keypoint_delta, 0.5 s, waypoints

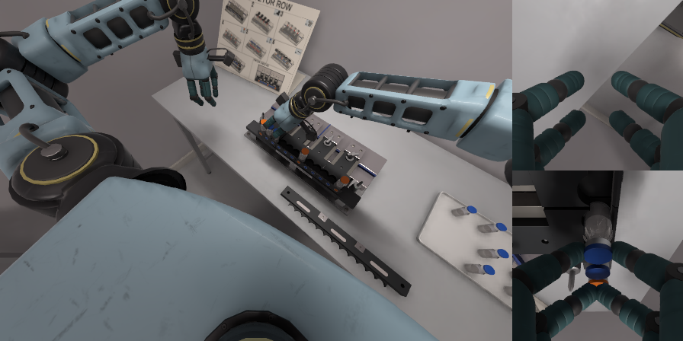R 56 422 359, -34 88 32, -69 0 -73, 15, tips 19 -15 130, 19 16 131, -19 5 127, -19 -7 127. L -141 355 413, 0 100 0, -7 0 -100, 20, tips 19 18 131, 19 -18 131, -19 -18 131, -19 18 131. Base. Camera 550, 0 90 44, 100 0 0

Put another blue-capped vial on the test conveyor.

R500502500506500505495500494t500495500i500505500m500505500r500495500 L500500500500500505500500496i500500501m500500500r500500500 B500500500
